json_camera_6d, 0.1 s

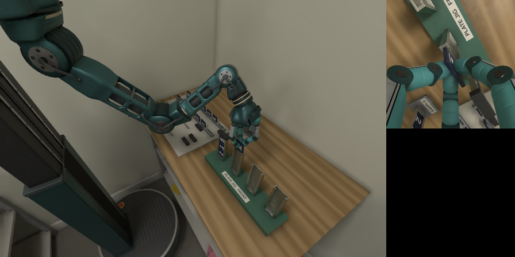R 170 50 649, 3 82 57, -85 -28 45, 2, tips 0 -8 150, 11 6 153, -7 4 151. Base. Camera 1551, -5 -72 -69
{"arm": {"position": [0.170, 0.050, 0.649], "rotation": [-0.528, 0.499, -0.687, -0.848, -0.277, 0.451], "gripper": 0.002, "thumb": [0.000, -0.008, 0.150], "index": [0.011, 0.006, 0.153], "middle": [-0.007, 0.004, 0.151]}, "base": [0.000, 0.000, 0.000]}

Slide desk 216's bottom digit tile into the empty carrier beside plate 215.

{"arm": {"position": [0.172, 0.061, 0.651], "rotation": [-0.519, 0.542, -0.661, -0.854, -0.347, 0.387], "gripper": 0.000, "thumb": [0.000, -0.001, 0.147], "index": [-0.005, -0.002, 0.144], "middle": [0.004, -0.003, 0.144]}, "base": [0.000, 0.000, 0.000]}
